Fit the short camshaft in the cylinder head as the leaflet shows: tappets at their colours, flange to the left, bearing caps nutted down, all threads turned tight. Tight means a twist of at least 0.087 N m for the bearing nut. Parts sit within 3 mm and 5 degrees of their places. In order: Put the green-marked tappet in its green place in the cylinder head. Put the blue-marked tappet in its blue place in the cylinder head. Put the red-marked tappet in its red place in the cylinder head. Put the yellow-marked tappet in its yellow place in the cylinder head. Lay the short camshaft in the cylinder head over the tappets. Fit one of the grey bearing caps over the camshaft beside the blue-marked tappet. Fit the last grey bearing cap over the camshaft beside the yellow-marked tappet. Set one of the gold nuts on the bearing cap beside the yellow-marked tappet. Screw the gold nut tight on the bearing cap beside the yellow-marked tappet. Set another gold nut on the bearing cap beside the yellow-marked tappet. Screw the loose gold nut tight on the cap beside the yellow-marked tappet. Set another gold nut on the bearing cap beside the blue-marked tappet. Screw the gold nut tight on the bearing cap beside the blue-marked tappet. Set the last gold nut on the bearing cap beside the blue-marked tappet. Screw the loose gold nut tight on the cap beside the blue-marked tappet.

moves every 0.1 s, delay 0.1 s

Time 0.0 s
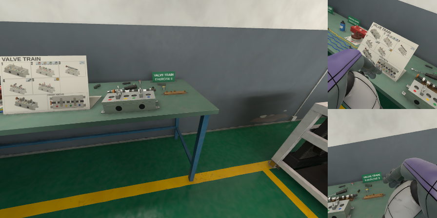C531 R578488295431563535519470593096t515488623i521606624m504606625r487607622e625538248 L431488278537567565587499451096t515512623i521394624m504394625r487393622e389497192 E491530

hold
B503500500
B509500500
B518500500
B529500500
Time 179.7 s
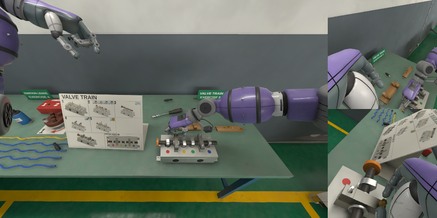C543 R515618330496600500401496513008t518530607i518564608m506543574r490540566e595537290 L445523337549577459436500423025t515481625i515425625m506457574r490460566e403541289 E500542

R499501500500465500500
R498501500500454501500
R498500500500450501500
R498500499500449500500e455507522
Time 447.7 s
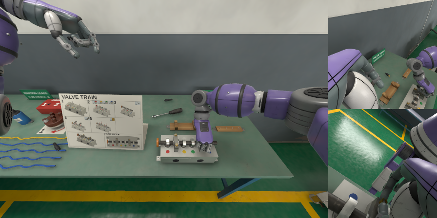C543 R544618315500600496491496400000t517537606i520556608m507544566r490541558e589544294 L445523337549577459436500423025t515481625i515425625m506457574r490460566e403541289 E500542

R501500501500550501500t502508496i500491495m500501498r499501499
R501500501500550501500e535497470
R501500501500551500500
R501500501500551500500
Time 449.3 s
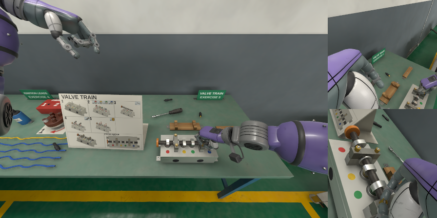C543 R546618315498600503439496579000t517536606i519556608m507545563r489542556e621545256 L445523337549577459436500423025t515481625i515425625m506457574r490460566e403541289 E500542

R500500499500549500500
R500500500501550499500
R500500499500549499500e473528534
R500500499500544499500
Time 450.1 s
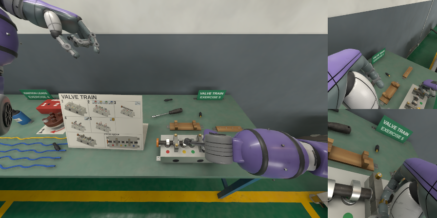C543 R546618315502600505548495588000t517536606i519556608m507545563r489542556e606563272 L445523337548577459436500423025t515481625i515425625m506457574r490460566e403541289 E500542

hold
hold
R500500500500498500500t501505498i501495497
R500500500500495500500t500501500i500499500
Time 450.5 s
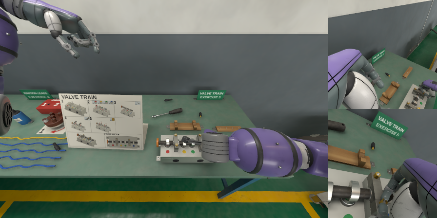C543 R546618315502600504551495586000t517536606i519556608m507545563r489542556e605563272 L445523337549577459436500423025t515481625i515425625m506457574r490460566e403541289 E500542

R500499501500488500500t500499500i500501500
R500499501499480500500t500498500i500501500e514485489
R500500501499470500500t500498500i500502499
R500500501500460500500t500497501i499503500
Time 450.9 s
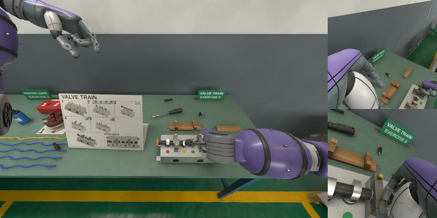C543 R546617315502600505536495593002t517534607i518557608m507545563r489542556e609560270 L445523337549577459436500423025t515481625i515425625m506457574r490460566e403541289 E500542

R500500500500454500500t500494500i499507500m500499503r500499503
R501500500500452501500t500494500m500499507r500499505
R500500501499453501500t500498499m500498507r501498506e516474479
R500500501500455501500t500501500m499500506r501499506
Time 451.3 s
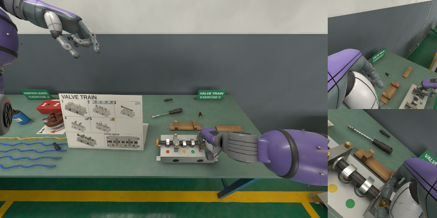C543 R546618315500600504477496597010t517528607i518563608m507544566r489541559e618551258 L445523337549577459436500423025t515481625i515425625m506457574r490460566e403541289 E500542

R499500501500461501500m499500505r500499505e504480499
R500500501500466501500r500500503
R499499502500469501500e497481513
R500500501500470500500r500500501
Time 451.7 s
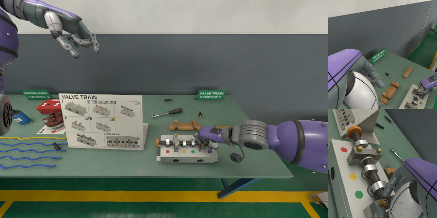C543 R546618315497600503428496569010t517529607i517565608m506543573r490540565e620543257 L445523337549577459436500423025t515481625i515425625m506457574r490460566e403541289 E500542

R500500502500470500500
R499500500499470500500
R498500500499468500500e491502517
R498500499500462501500
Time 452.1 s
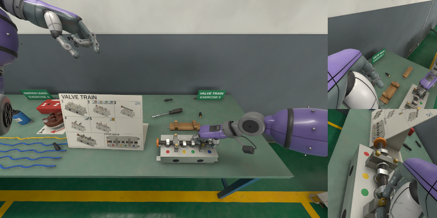C543 R546618316496600502406496534009t517529607i517565608m506543574r490540566e618539263 L445523337549577459436500423025t515481625i515425625m506457574r490460566e403541289 E500542

R498499500500455501500
R498500499500450501500e477508534
R498500499500450500500
R498500499500450500500
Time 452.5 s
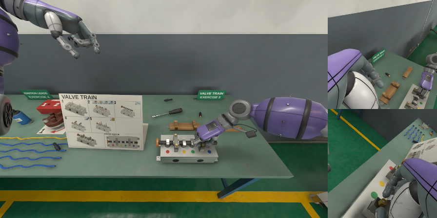C543 R545618316495600499403495476009t517529607i517565608m506543574r490540566e612542273 L445523337548577459436500423025t515481625i515425625m506457574r490460566e403541289 E500542

R498499499500449500500e465503535
R499500499500450499500
R500500499500449499500
R500501499500450499500e466498525
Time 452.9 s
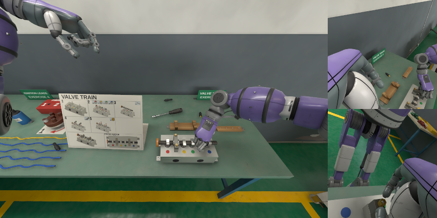C543 R544617315496600496443495418009t517529607i517565608m506543574r490540566e599544287 L445523337548577459436500423025t515481625i515425625m506457574r490460566e403541289 E500542

R500501499500449499500
R501500499501451499500
R501501498500454499500e477495513
R501501499500462499500
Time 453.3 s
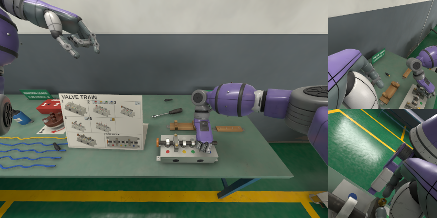C543 R544618315500600495500495400009t517529607i517565608m506543574r490540566e586543295 L445523337549577459436500423025t515481625i515425625m506457574r490460566e403541289 E500542

R500501500500472500500
R500500500500485500500
hold
hold
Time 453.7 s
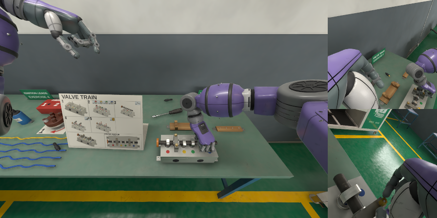C543 R545618314502600495548495413009t517529607i517565608m506543574r490540566e581542298 L445523337549577459436500423025t515481625i515425625m506457574r490460566e403541289 E500542

Rt500502500i500497500
Rt500505500i501494500
hold
Ri501494499
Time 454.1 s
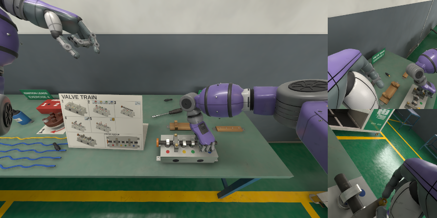C543 R545618314503600496549495413005t517532607i518561609m506543574r490540566e581542298 L445523337549577459436500423025t515481625i515425625m506457574r490460566e403541289 E500542

Ri500494499
Rt500501500i500494500
Rt500502500i500500499
Rt500501499i500501499
Rt501502498i501495497r500500499
Rt501505496i502491496m500500497r500500497
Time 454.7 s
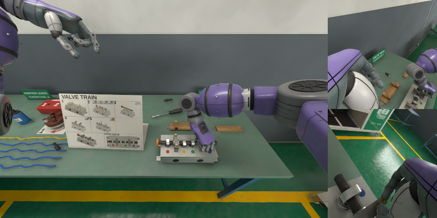C543 R545618314503600496549495413000t517535606i518558608m506543574r490540566e581542298 L445523337549577459436500423025t515481625i515425625m506457574r490460566e403541289 E500542

Rt501507496i502489495
R500500501500508500500m500500497r500500497
R500500501500518500500t501508497i502490495m500500497r500500497
R500500502501530500500i502490495m500500497e511501494
R500500502501540500500m500500497r500500497
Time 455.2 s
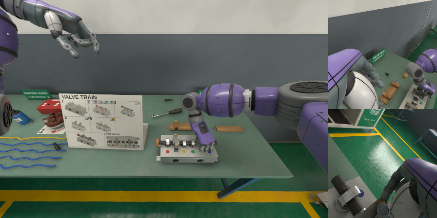C543 R545618314502600495539495408000t518536606i519556608m506543570r490540562e582543298 L445523337549577459436500423025t515481625i515425625m506457574r490460566e403541289 E500542

R500500502500547500500t501507496m501500497r500501497
R500500502500550500500e528504483
R500500502500551500500m500500497r500501497
R501500502500550500500e534499475
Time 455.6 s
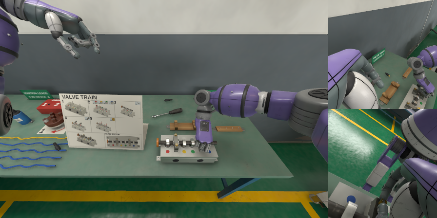C543 R544618315500600496479496402000t517536606i520555608m507543566r490541559e591544293 L445523337549577459436500423025t515481625i515425625m506457574r490460566e403541289 E500542

R501500502500552501500
R501500502500551501500t502508496m500501498r500501499
R502500502500551500500e534495465
R502500501500552500500
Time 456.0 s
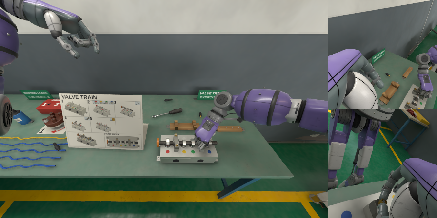C543 R544618315497600497420496440000t517536606i520555608m506543564r490542556e605544281 L445523337549577459436500423025t515481625i515425625m506457574r490460566e403541289 E500542

R502500501501552500500
R502500500501551500500e524490465
R502500500500543501500
R502500500500536501500
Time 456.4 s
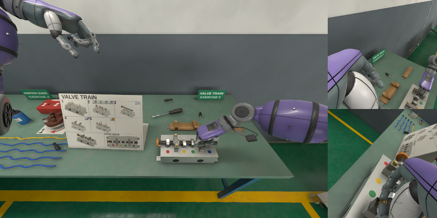C543 R545618316497600500400497498000t517536606i520555608m506544563r490542556e616541267 L445523337549577459436500423025t515481625i515425625m506457574r490460566e403541289 E500542

R501500499500531500500
R501500499501529500500e507500486
R500500498501529500500e507511483
R500500498500530501500
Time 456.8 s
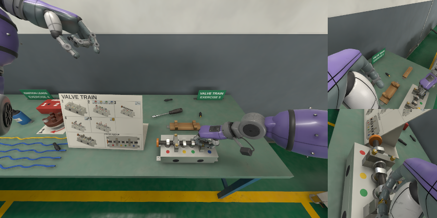C543 R546618316497600502414496551000t517536606i520555608m506544563r490542556e619538261 L445523337549577459436500423025t515481625i515425625m506457574r490460566e403541289 E500542

R501500499500532500500
R501501499500536500500
R500500499500541500500t503508496m500501500r500501500
R500500499500546500500
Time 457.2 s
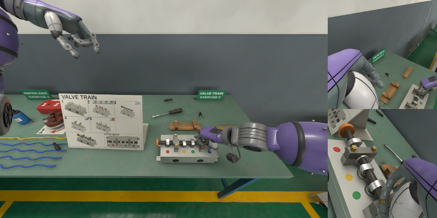C543 R546618316498600503439496580000t517536606i520555608m506544563r490542556e620545256 L445523337549577459436500423025t515481625i515425625m506457574r490460566e403541289 E500542

R500500499501549500500
R499500498501549499500
R499500498500547499500
R499500499500539499500e472522531
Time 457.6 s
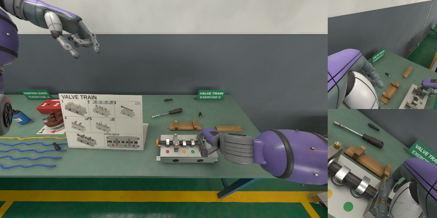C543 R546618315499600505500495600000t518535606i520555608m506545563r490543556e614554264 L445523337548577459436500423025t515481625i515425625m506457574r490460566e403541289 E500542

R499500499500530499500
R499500499499517499500
R499500499499507499500
R499500500
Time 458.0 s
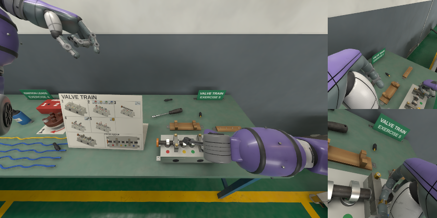C543 R546618315502600505549495587000t518535606i520555608m506545563r490543556e606561273 L445523337548577459436500423025t515481625i515425625m506457574r490460566e403541289 E500542

hold
Rt503507496i500492495
R499500500499499500500t501503499i500497498
R499500500499496500500t500499500i501500500
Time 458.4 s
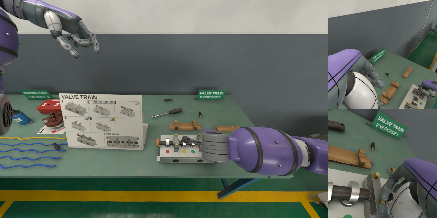C543 R546618315502600505551495586000t518535606i520555608m506545563r490543556e605562273 L445523337549577459436500423025t515481625i515425625m506457574r490460566e403541289 E500542

R499499500500489500500i501501500
R499500500500482500500t500498500i500502500
R500500500500472500500t500498500i500502500
R500499501500462500500t500495501i500504499m500500501e526476473
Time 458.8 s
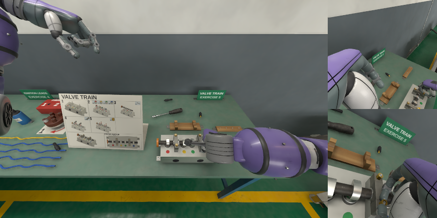C543 R546618315502600504538495592002t518534606i520557609m506545563r490543556e608559271 L445523337549577459436500423025t515481625i515425625m506457574r490460566e403541289 E500542

R501499501500454500500i499508499m500499505r500498504
R501500501500451500500t500498500i498506500m500498507r500497506
R501501500499452500500i498503500m500498508r500497507
R500500501499455501500m500500506r500499506e510477488
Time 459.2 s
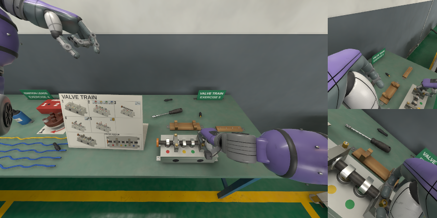C543 R546618315500600504479496598010t518529607i519564608m506544567r490541559e618550260 L445523337549577459436500423025t515481625i515425625m506457574r490460566e403541289 E500542

R499499502500459501500i499500500m500501504
R500499502500464501500
R500499501500469501500r500500501
R500499501500470501500m500500501
